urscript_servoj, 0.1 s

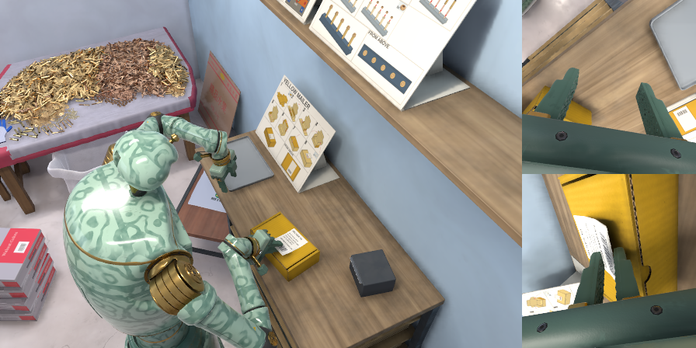R joints 37 26 -72 126 21 -107 11, 440 -53 88, 78 11 -61, -61 -8 -79, 13. L joints 66 56 -61 131 113 -125 60, 401 235 162, 14 2 -99, 77 62 12, 66. Torso joints 309. Base. Camera 21 -848 1346, 30 64 -71, 89 -46 -4
servoj([0.6468, 0.4568, -1.2542, 2.1966, 0.3751, -1.8614, 0.1983]) # right
rq_move(225) # right
servoj([1.1450, 0.9714, -1.0676, 2.2821, 1.9715, -2.1806, 1.0480]) # left
rq_move(103) # left
set_torso([0.309])
set_base([0.000, 0.000, 0.0000])

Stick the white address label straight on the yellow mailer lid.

servoj([0.6391, 0.4251, -1.1857, 2.2370, 0.5517, -1.9982, 0.1952]) # right
servoj([1.1479, 0.9725, -1.0673, 2.2836, 1.9750, -2.1818, 1.0497]) # left
set_torso([0.308])
set_base([0.000, 0.000, -0.0004])
